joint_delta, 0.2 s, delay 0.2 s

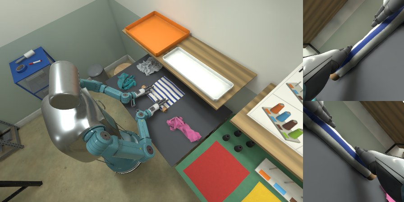R joints 36 28 -75 100 -32 -67 89, 507 -95 -14, 47 0 -88, 88 0 47, 29, tips 55 104 74, 27 143 97, 4 153 102. L joints 30 26 -67 100 -34 -64 83, 507 94 -14, 47 0 -88, -88 0 -47, 29, tips 55 -104 74, 27 -144 97, 4 -153 102. Torso joints 295. Base. Camera 242 -579 1073, 20 47 -86, 80 -59 -13

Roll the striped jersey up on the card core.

R515488510466513524497500t500500500i500500500 L518487509466515520494501t500500500i500500500 B500500500
